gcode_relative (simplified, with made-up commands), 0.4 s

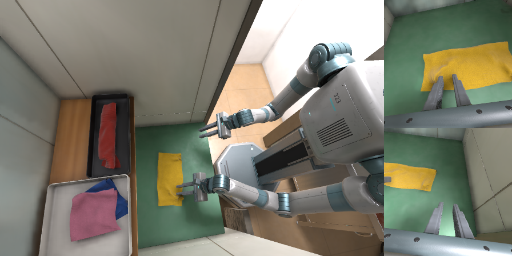R 509 -149 911, 66 -6 -75, -9 -100 0, 26. L 657 121 821, 66 -5 -75, -8 -100 0, 24. Base. Camera 723 210 1850, -16 -38 -91, -98 14 12

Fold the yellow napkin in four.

T2 G91 G1 X-0.9 Y-0.3 Z-3.7
